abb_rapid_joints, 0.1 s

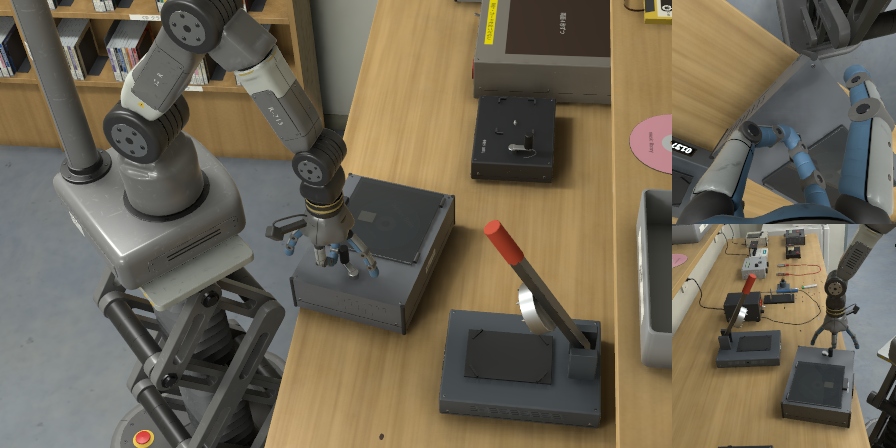R joints 59 26 127 0 28 -92, 174 -256 116, -1 1 -100, 84 54 0, 0, tips 0 -1 119, 75 0 122, 0 4 123, -74 0 122. Torso joints 288. Camera -391 -1260 1364, 35 61 -71, 82 -57 -9
MoveAbsJ [59.0,25.6,127.2,0.0,27.9,-91.6], vmax, fine, tool0;
g_MoveTo 0.0;
Set_thumb [0.0,-0.8,119.1];
Set_index [74.6,0.0,122.1];
Set_middle [0.0,4.5,122.8];
Set_ring [-74.4,0.0,122.0];
Set_torso [287.5];

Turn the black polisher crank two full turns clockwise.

MoveAbsJ [54.2,26.7,125.3,0.3,28.7,-87.2], vmax, fine, tool0;
Set_thumb [0.0,22.3,98.1];
Set_index [72.6,0.0,123.1];
Set_middle [0.0,-33.5,80.8];
Set_ring [-72.4,0.0,123.0];
